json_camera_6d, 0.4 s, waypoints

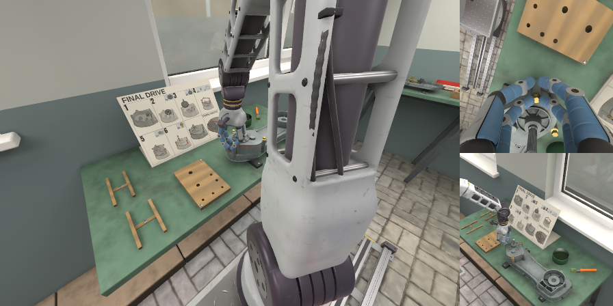R 8 -36 611, 0 79 62, -91 -25 32, 3, tips 18 -9 146, 18 10 146, -18 11 147, -18 -11 147. Base. Head -39 40. Camera 490, 0 -77 -64
{"arm": {"position": [0.008, -0.036, 0.611], "rotation": [-0.409, 0.563, -0.718, -0.913, -0.255, 0.319], "gripper": 0.003, "thumb": [0.018, -0.009, 0.146], "index": [0.018, 0.010, 0.146], "middle": [-0.018, 0.011, 0.147], "ring": [-0.018, -0.011, 0.147]}, "base": [0.000, 0.000, 0.000], "head": [-0.685, 0.699]}

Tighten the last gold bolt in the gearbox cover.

{"arm": {"position": [0.000, -0.042, 0.619], "rotation": [-0.918, 0.218, -0.332, -0.393, -0.622, 0.677], "gripper": 0.004, "thumb": [0.018, -0.009, 0.147], "index": [0.018, 0.010, 0.146], "middle": [-0.018, 0.008, 0.146], "ring": [-0.018, -0.009, 0.146]}, "base": [0.000, 0.001, 0.000], "head": [-0.679, 0.699]}
